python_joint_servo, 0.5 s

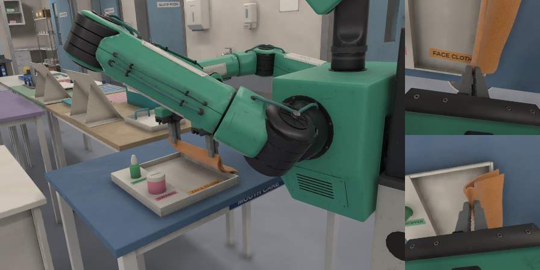R joints 101 6 -98 79 -78 89 -103, 600 64 923, -1 -5 -100, -9 -99 5, 7. L joints 125 29 -117 128 110 -63 81, 410 81 923, 0 -5 -100, -10 -99 5, 4. Torso joints 519. Base. Camera -274 785 1298, 68 -66 -31, -71 -70 -6
right.servo_j([1.770, 0.103, -1.707, 1.371, -1.359, 1.547, -1.803])
right.gripper.move(0.007)
left.servo_j([2.177, 0.513, -2.041, 2.230, 1.926, -1.106, 1.418])
left.gripper.move(0.004)
torso.move(0.519)
base.move(0.000, 0.000, 0.000)

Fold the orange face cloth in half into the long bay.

right.servo_j([1.705, -0.133, -1.779, 1.110, -1.381, 1.538, -1.840])
left.servo_j([2.108, 0.744, -2.182, 2.292, 1.763, -1.039, 1.282])
